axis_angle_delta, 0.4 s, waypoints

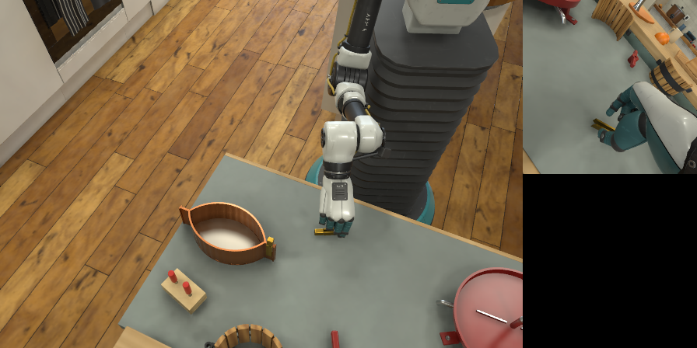R 529 -263 36, 6 2 -100, 100 4 6, 14, tips 15 27 124, 15 67 126, 6 44 72, -10 41 63, -21 39 59. Base. Camera 1031 -434 940, -58 -2 -81, -4 100 0

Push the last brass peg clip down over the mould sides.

position: 0.3 -2.0 2.7; rotation: 0.96 0.13 0.26 15.7; gripper: 1.5; thumb: 0.0 -0.1 0.0; index: 0.0 0.0 0.0; middle: 0.0 0.0 0.2; ring: 0.0 -0.1 0.2; little: 0.0 0.0 0.1
